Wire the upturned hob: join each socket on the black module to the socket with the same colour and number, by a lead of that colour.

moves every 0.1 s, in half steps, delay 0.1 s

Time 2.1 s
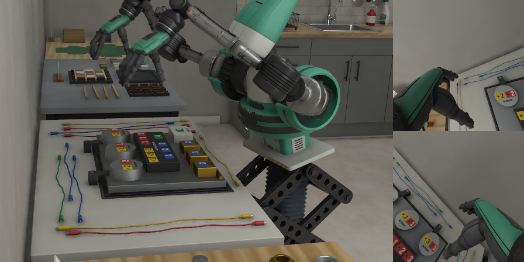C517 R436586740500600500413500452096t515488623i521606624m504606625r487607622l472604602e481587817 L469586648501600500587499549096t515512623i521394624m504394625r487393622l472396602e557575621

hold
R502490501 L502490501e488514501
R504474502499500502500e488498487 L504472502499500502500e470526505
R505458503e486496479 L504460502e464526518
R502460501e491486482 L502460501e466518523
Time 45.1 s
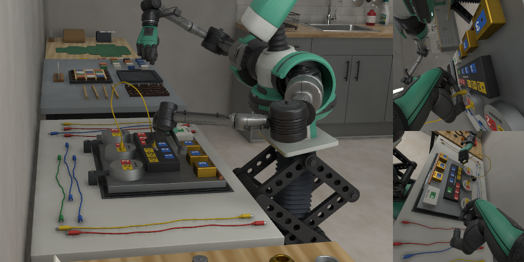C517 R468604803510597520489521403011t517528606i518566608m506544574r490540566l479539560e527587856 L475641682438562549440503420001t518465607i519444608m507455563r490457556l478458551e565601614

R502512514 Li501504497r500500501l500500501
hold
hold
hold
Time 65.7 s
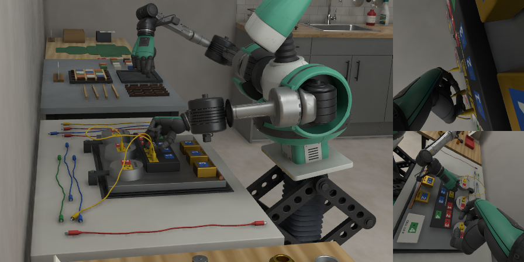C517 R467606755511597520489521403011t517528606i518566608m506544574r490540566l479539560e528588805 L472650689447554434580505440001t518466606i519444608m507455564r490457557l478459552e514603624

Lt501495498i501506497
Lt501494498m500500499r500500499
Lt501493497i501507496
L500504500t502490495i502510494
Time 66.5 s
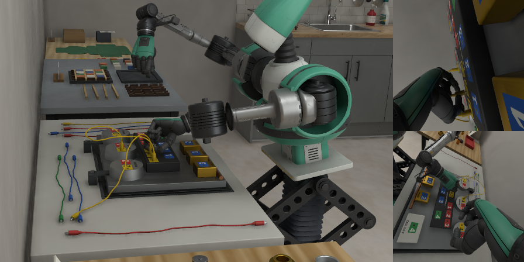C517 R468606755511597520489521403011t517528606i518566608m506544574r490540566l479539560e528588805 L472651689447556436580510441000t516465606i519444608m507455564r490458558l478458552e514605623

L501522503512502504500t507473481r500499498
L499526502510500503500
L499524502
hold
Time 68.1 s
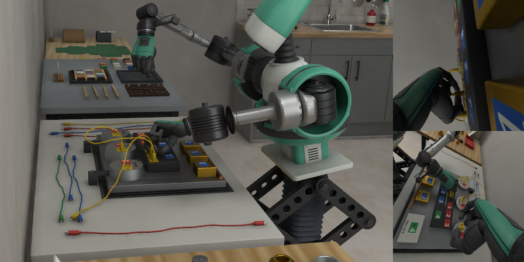C517 R467606755511597520489521403011t517528606i518566608m506544574r490540566l479539560e528588805 L472653689444558440580516442003t514467606i518442609m507455563r490457556l478459551e515607621

Lt502509502i499490499m500501506r500501502l501502503
Lt503505500i499493499r500502506l501502505
Lt503500500i500497500m499500506r500501504
L502498501i500501500m499500506r500503504
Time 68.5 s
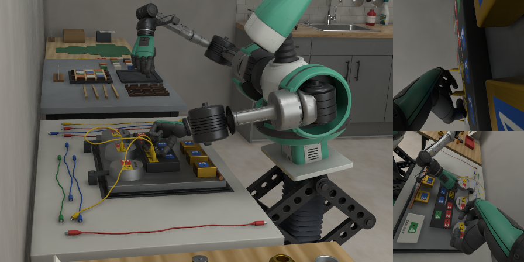C517 R467606755511597520489521403011t517528606i518566608m506544574r490540566l479539560e528588805 L472653689445558440580516442014t516474607i517433608m507456569r490459561l479461555e515607621

L505492507t501498500i500501500r500502503l500500502
L512484515r500501503
L521468529r500500502l500500502e501508521
R501498498 L527452536501502498500m500500501r500500502e503524524
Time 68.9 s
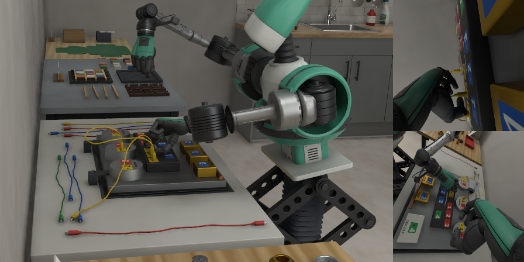C517 R467606755511597520489521403011t517528606i518566608m506544574r490540566l479539560e528588805 L474649692444558440580516442011t517472607i517434608m506456573r490461564l478461557e515607623

R502492487 L528436534503504495500r500500502l501500502e502516519
R500486469 L523426525505506489500r500499501e496490512
R498482438498506499500 L516412508509506487500r500499501e496472491
R499484410497514496500 L510406485511508483500e497470470
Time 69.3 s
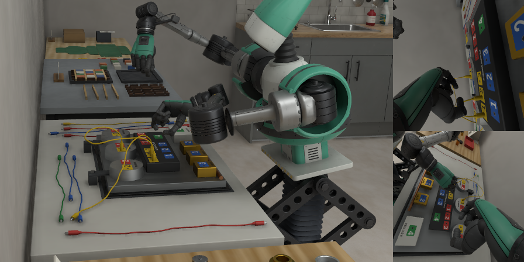C517 R467603748512597519487521403011t517528606i518566608m506544574r490540566l479539560e525587803 L479634698446564445578513439011t517471607i517434608m506457574r490460566l479461559e514606625

R500486390496530494500 L512404454512510481500e503472441
R500490381493544492500 L517408432512512477500e509452415
R499492378489550490500 L521418410512512477500e526426387
R501496379489552490500 L526430396513510475500e543442376
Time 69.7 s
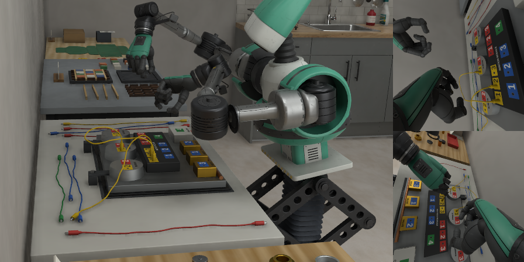C517 R467601724521597511462518409011t517528606i518566608m506544574r490540566l479539560e516584798 L482615685453576456574507434011t517472607i517434608m506457574r490460566l479461559e517596608

R501498379487554491500 L531444386514508473500e558482377
R499500378486554493500 L531456381514510473500e570510383
R499502378487554495500 L529466376512510472500e583518390
R501504379487554495500 L528474373512508472500
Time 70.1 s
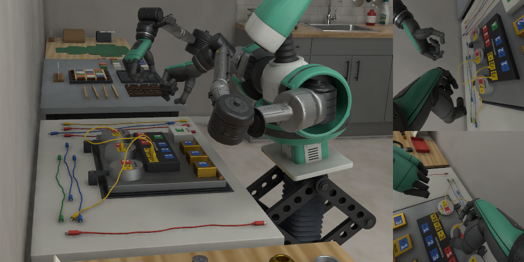C517 R467601697527596493430515430011t517528606i518566608m506544574r490540566l479539560e507580789 L489605661465588467570501428011t517472607i517434608m506457574r490460566l479461559e532595583

R501504379486554497500 L530480374512506472500
R501506379486552497500 L530484374510506471500
R501510379485552499500e459466426 L531488372510508471500
R500514381484554501500 L529492371510508471500
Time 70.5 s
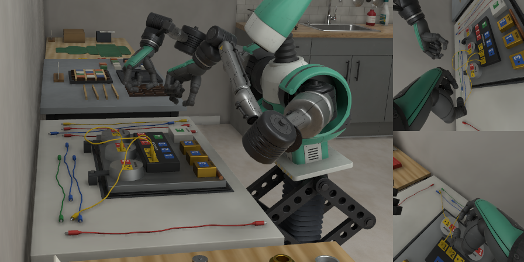C517 R467603671523594474409511460011t517528606i518566608m506544574r490540566l479539560e498575775 L497602635481595476565494424011t517472607i517434608m506457574r490460566l479461559e554599566

R502516382486554502500 L531494372507506472500
R501518379487554503500 L531498372507504472500
R500522381487554504500 L529500371508504471500
R500530381486554506500e486478365 L529504371508504471500
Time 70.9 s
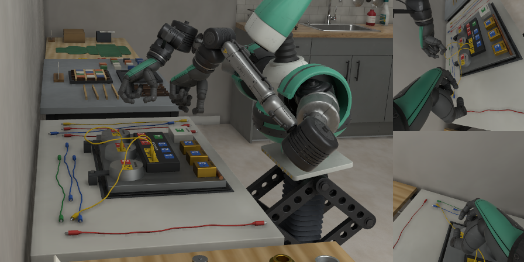C517 R467607645507591459400507497012t517528606i518566608m506544574r490540566l479539560e491569751 L504601608499598483560487421011t517472607i517434608m506457574r490460566l479461559e573598560

R501538384487552507500 L530506374506504471500
R502544386489552508500 L531510377505504473500
R500556394491552509500 L527512390504504479500
R499568405491548509500e524552360 L521516410502502487500
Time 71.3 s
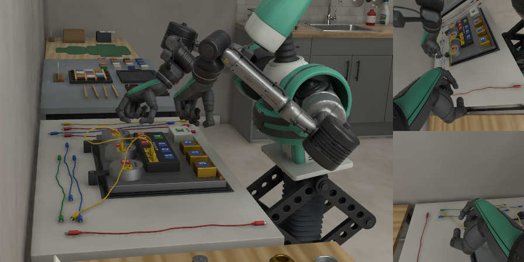C517 R467616621486587453406503533012t517528606i518566608m506544574r490540566l479539560e492570720 L511602583516598487554481418011t517472607i517434608m506457574r490460566l479461559e581597559

R500574430494536508500e518578397 L516518438
R498574459497520505500e510584436 L508516466
R497558483498510504500e504570471 L502510487e514494498
R498538495e500548491
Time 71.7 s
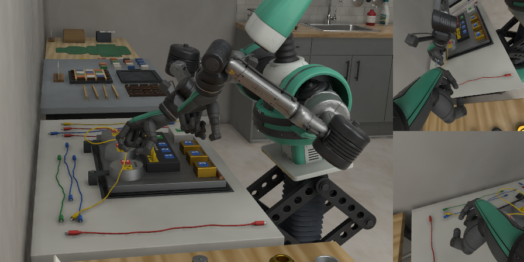C517 R467630610474585454413500549012t517528606i518566608m506544574r490540566l479539560e495585704 L514606574518598488553480418011t517472607i517434608m506457574r490460566l479461559e586596558

R500518500e499526497
L502500501
R500500500
hold
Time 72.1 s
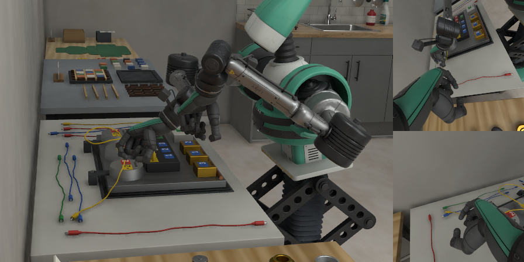C517 R467633610474585454413500550012t517528606i518566608m506544574r490540566l479539560e495589704 L514606574518597487553479418011t517472607i517434608m506457574r490460566l479461559e586595558

R499500502
B506500500
B514500500
B522500500
B525499500
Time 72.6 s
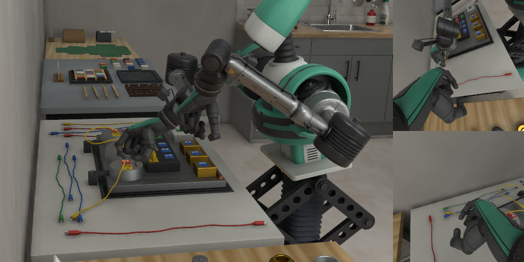C517 R464632609473585454413500550012t517528606i518566608m506544574r490540566l479539560e490589703 L511605574518598487553479418011t517472607i517434608m506457574r490460566l479461559e581595557

B524499500
B517500500
hold
hold
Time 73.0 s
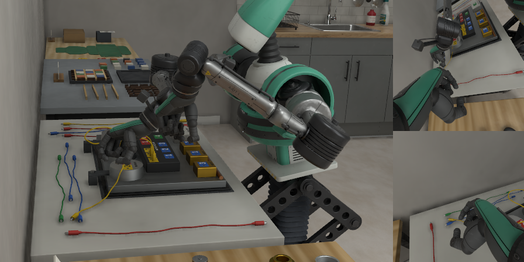C517 R453633607474585454413500550012t517528606i518566608m506544574r490540566l479539560e482589701 L500606571519597487553479418011t517472607i517434608m506457574r490460566l479461559e574595555

hold
hold
hold
hold
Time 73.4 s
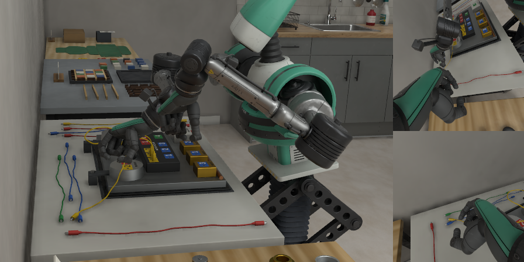C517 R455632607474585454413500550012t517528606i518566608m506544574r490540566l479539560e483589701 L503605571518597487553479418011t517472607i517434608m506457574r490460566l479461559e574595556

hold
hold
hold
hold
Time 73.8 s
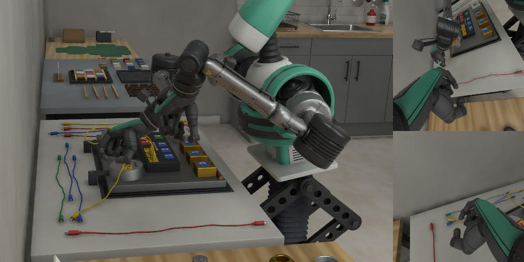C517 R455633607474585454413500550012t517528606i518566608m506544574r490540566l479539560e483589701 L502606571518597487553479418011t517472607i517434608m506457574r490460566l479461559e574595556

R497498501
R488490501500498500500
R476482503500494500500
R444490510500488500500
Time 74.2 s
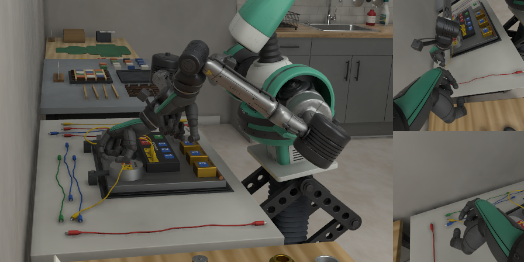C517 R453631607474585454413500549012t517528606i518566608m506544574r490540566l479539560e482588702 L502606571518597487553479418011t517472607i517434608m506457574r490460566l479461559e574595556

R417510514500484500500
R410548513500482500500
R422582512499480502500e487558529
R444606508499478502500e492566525
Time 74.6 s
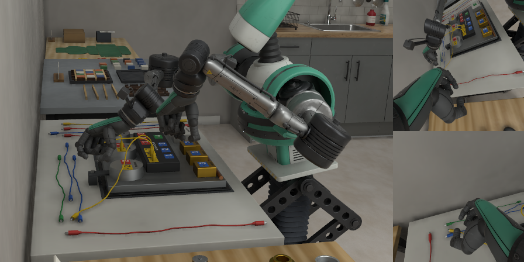C517 R437637609480585452408500538012t517528606i518566608m506544574r490540566l479539560e479595708 L502606571518597487553479418011t517472607i517434608m506457574r490460566l479461559e574595556

R465614507499480502500e497560519
R482606504499484502500e502550510
R492588503500488500500e505542503
R498564499e507530499
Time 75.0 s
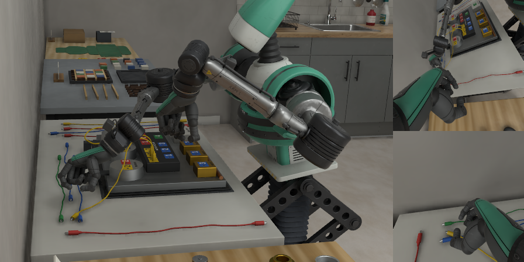C517 R431660610486585449403500525012t517528606i518566608m506544574r490540566l479539560e479605711 L502606571518597487553479418011t517472607i517434608m506457574r490460566l479461559e574595556

R500540500e506520496
R500518500e504510500
Re502502501
hold
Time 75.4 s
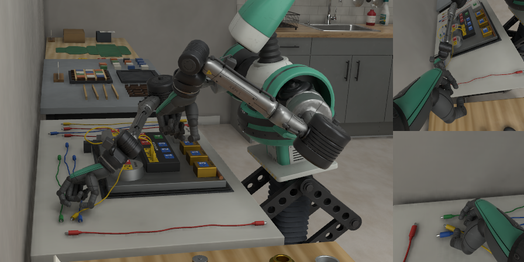C517 R430667610488585449403500524012t517528606i518566608m506544574r490540566l479539560e480608710 L502606571518597487553479418011t517472607i517434608m506457574r490460566l479461559e574595556

hold
R500500500
hold
R502502501
R504504500
R506508501497502501500
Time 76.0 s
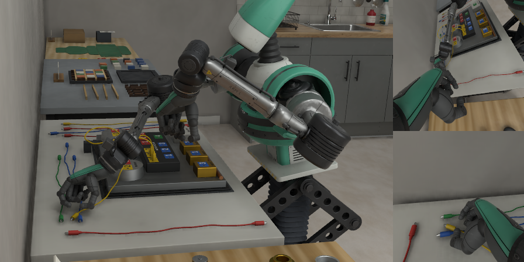C517 R431668610487585449403500524012t517528606i518566608m506544574r490540566l479539560e480608710 L502606571518597487553479418011t517472607i517434608m506457574r490460566l479461559e574595556

R506508501
R504508502500502500500
R504506502
R504508502
